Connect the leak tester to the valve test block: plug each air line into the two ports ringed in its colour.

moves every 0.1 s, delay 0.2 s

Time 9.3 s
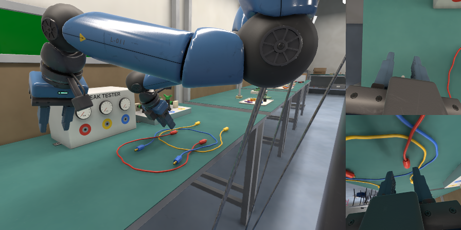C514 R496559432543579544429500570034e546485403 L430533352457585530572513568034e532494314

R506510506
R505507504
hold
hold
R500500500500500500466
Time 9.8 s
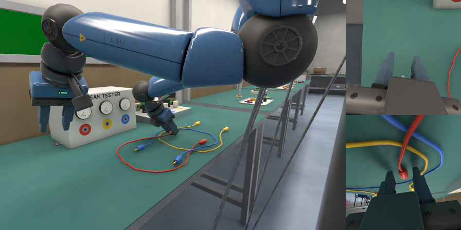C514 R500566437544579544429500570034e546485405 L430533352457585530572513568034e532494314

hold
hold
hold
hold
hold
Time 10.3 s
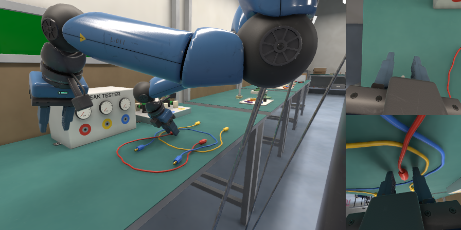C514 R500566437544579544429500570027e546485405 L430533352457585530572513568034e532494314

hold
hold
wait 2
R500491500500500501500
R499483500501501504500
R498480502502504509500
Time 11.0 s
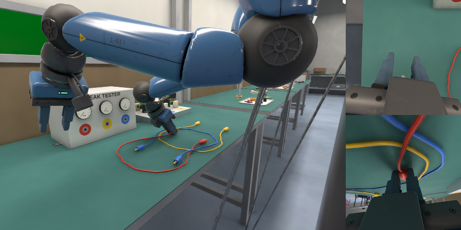C514 R500565437543579544429500570015e547485404 L430533352457585530572513568034e532494314

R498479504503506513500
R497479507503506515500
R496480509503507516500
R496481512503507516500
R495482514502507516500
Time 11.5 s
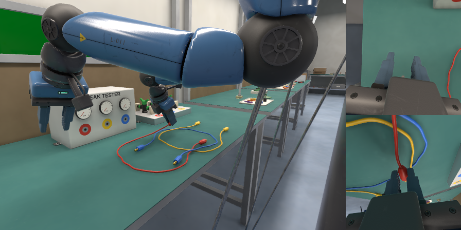C514 R498553439527586543439480577015e561491404 L430533352457585530572513568034e532494314

R495483517502507516500
R494484518501507516500
R494485520501508516500
R494486521500508516500
R493487522500508516500
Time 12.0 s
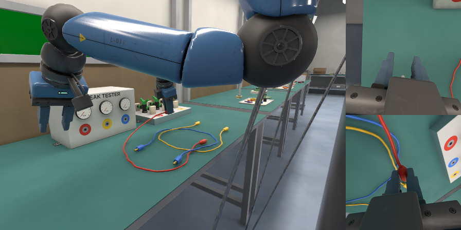C514 R495544449505590542459463584015e569493405 L430533352457585530572513568034e532494314

R493489523500508516500
R494490523499507516500
R494491524498507516500
R493493524498507517500
R493495524497508516500
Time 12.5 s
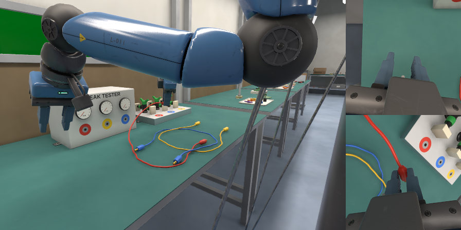C514 R491538461484590540485457589015e574494407 L430533352457585530572513568034e532494314

R493497523497508516500
R493498522497507516500
R494500521496507516500
R494501521495507516500
R494503519495507516500
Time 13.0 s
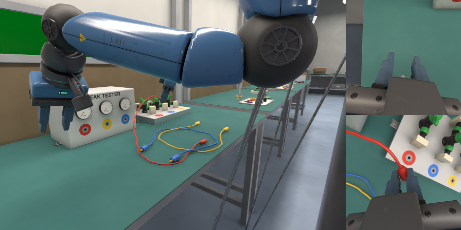C514 R486537474462585538510463593015e576494409 L430533352457585530572513568034e532494314

R495505518495507516500
R495507515494506515500
R495508513494506515500
R496509511493506516500
R497511508493506515500
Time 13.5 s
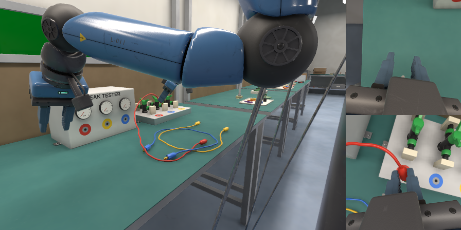C514 R483540483443575534530481593015e576494411 L430533352457585530572513568034e532494314

R498510505494505513500
R499509503495504511500
R499510501497502507500
R500509500498501503500
R500505500
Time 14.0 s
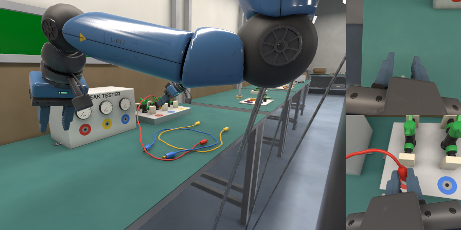C514 R482546486430565531540499592015e578494411 L430533352457585530572513568034e532494314

hold
hold
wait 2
R497506501501500501509
R494512502501500502500
R494511502501499503500
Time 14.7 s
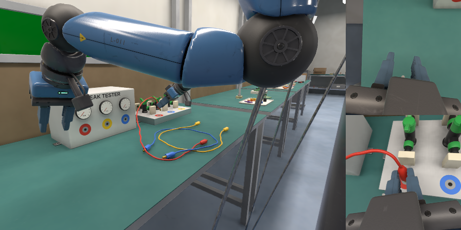C514 R481548486430564531541500591015e577494412 L430533352457585530572513568034e532494314

R496508502
R498507501
R499507500
R500505500
R501504499
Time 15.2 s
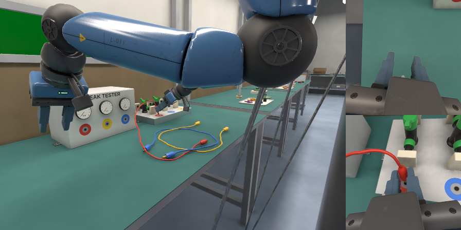C514 R479553487428562531540500592016e575493414 L430533352457585530572513568034e532494314

R504504498500500500500
R507504497
R508504496
R508505495
R506505497
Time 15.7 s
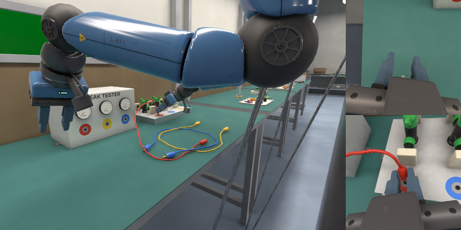C514 R480554487427560532540500592016e576493413 L430533352457585530572513568034e532494314

hold
hold
hold
R498504500499500499490
R497502501
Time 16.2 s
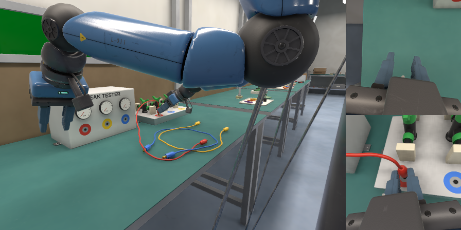C514 R482554486427560532540500592016e577494412 L431533352457585530572513568034e532494314

R498498500
R499494500
R499489500
R500487500
R501491499
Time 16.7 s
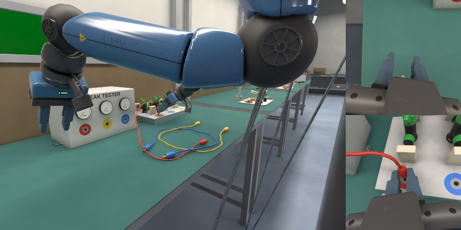C514 R481552486427561531540500592015e577494412 L430533353457585530572513568034e532494314

hold
R500500500
hold
hold
hold
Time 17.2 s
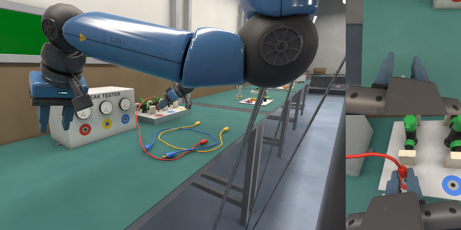C514 R481549486427561531540500592015e577494411 L430533352457585530572513568034e532494314

R501503500500500499500
R501506500
R500508500500500499500
R500509500
R500508500
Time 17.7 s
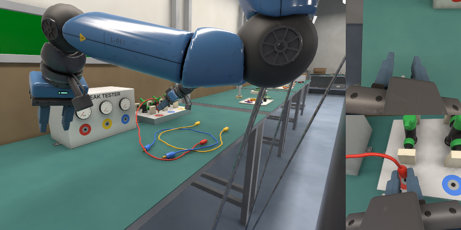C514 R481551486428562531540500592015e577494412 L430533352457585530572513568034e532494314

R500507500
R500506500
R501508499
R501508499499500498500
hold
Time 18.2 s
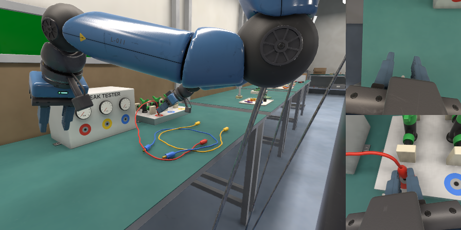C514 R481554486427561532540499592015e576493413 L431533352456585531572513568034e532494314

hold
hold
R501504500
R500500500
R499499500499500499500
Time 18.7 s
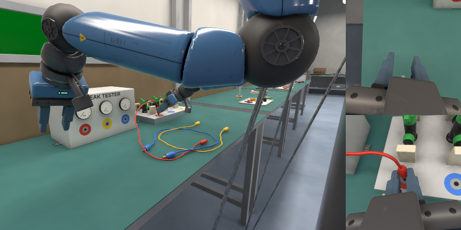C514 R481554486428561532540499592015e576494413 L431533352457585531572513568034e532494314

R498500501
R499501501
R500503500
R500506500
R500508500
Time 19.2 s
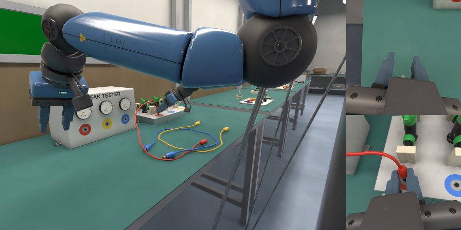C514 R481554486428562531540500592015e576493413 L430533352457585530572513568034e532494314

R501508499499500498500
R501508499
hold
hold
R501504499
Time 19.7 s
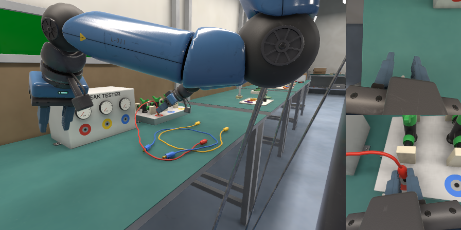C514 R480554486428561532540499592015e576493413 L431533352457585531572513568034e532494314

R501500499499500499500
R503499498
R505500498
R504501498
R502502499
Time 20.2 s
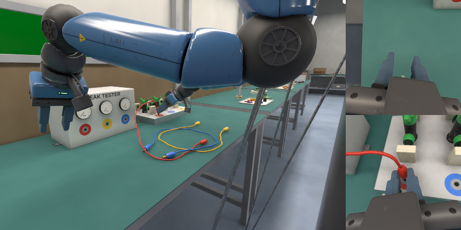C514 R481554486428562532540500592015e577494412 L430533353457585530572513568034e532494314

R501504499
R501507499499499499500 L500500500
hold
hold
hold
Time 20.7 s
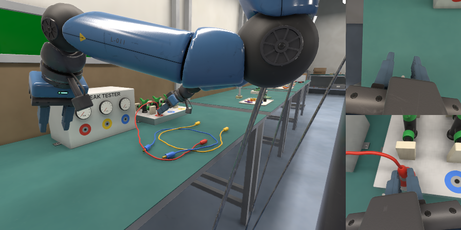C514 R482556486428562531539500592015e576494413 L430533352457585530572513568034e532494314

hold
R501511498499500497500
R502520497497500495500
R503524496496500495500
R504528495495500494500
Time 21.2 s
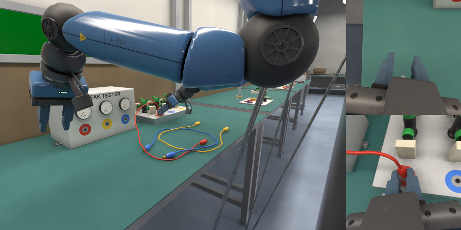C514 R482556486429563531540500592015e576493413 L431533352456585531572513568034e532494314

R503525496496499494500
hold
hold
hold
R501517497498499496500
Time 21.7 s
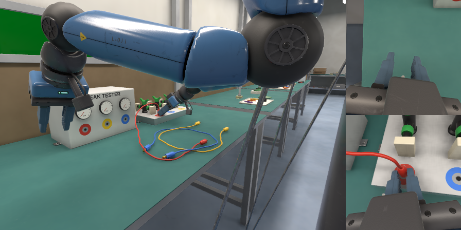C514 R482557486429563531540500592015e575493414 L431533351456585531572513568034e532494314

R501508498499499499500
R500502499500499500500
R499497500501500501500
R499496501502500502500
hold
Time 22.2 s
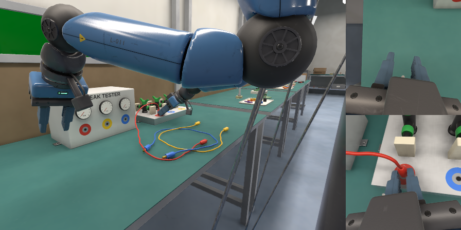C514 R482557486429563531540500592015e577494412 L430533353457585530572513568034e532494314

R499496501501500501500
hold
hold
R500503499499500499500
R501508498498500498500
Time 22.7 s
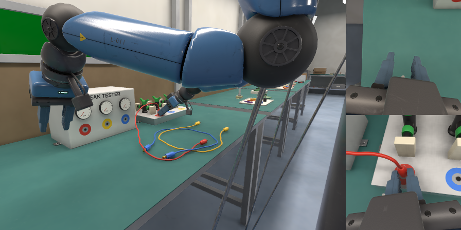C514 R482557486428563531540500592015e577494412 L430533352457585530572513568034e532494314

R501506499500500499500
R501501499501500501519
R500500500
hold
hold
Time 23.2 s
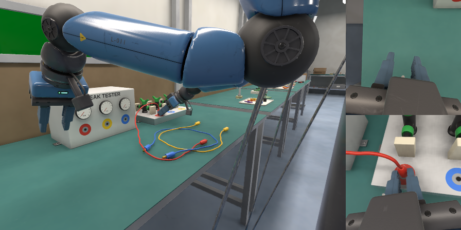C514 R482557486428562531540500592015e577494412 L430533352457585530572513568034e532494314

hold
hold
hold
hold
R506493497 L502500501499504500500
R511485494499500500500 L505499502497509499500
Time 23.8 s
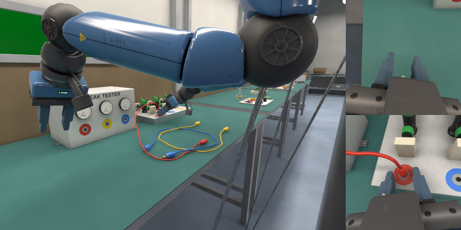C514 R482557486428562531540499592034e576494413 L430533352457585530572513568034e532494314

R514481493496503500500 L512499505496513498500
R515481493493507500500 L520500510496516498500
R515484492490510499500 L527501514496517498500
R515486492488512499500 L533502517496518498500
R516487491487513500500 L540503521496518498500
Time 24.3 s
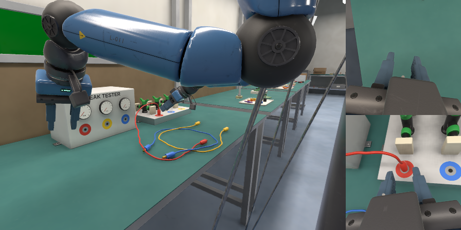C514 R489549483431565531546506588034e583495406 L437533356466588534586514550034e533494313

R518489489487513500500 L544503523496517497500
R520489488488513499500 L546505524497517497500
R520489487488514499500 L547505525498517498500
R520489486488515500500 L547506525499516498500
R520490486489515500500 L547507524499515497500
